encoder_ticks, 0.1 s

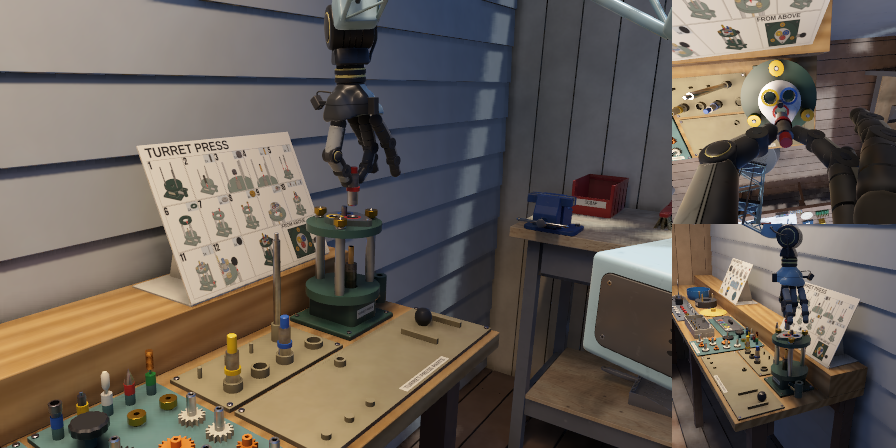R joints -25 56 -44 70 35 66 55, 895 15 308, 2 -7 -100, 28 -96 8, 15, tips 0 -20 175, 30 95 176, 0 19 177, -30 95 176. Torso joints 701. Camera -99 604 488, 85 -47 -24, -48 -88 2
1760,2688,1544,2845,2445,2794,2679,15,0,-20,175,30,95,176,0,19,177,-30,95,176,701

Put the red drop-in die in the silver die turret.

1759,2691,1546,2849,2446,2786,2680,0,0,1,166,30,94,176,0,-13,161,-30,95,176,701
